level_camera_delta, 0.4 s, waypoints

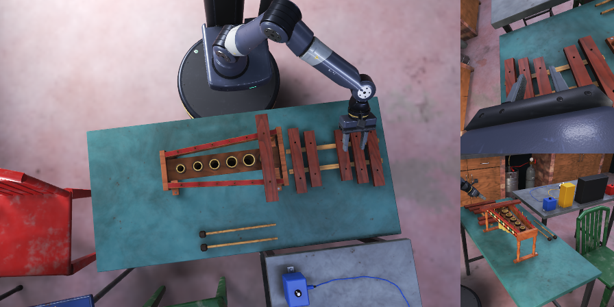R 440 1163 152, 9 65 -76, -99 0 -12, 49. Base. Camera 1306, 0 99 11, 100 0 0

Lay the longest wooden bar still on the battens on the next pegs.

R622582509499500500500
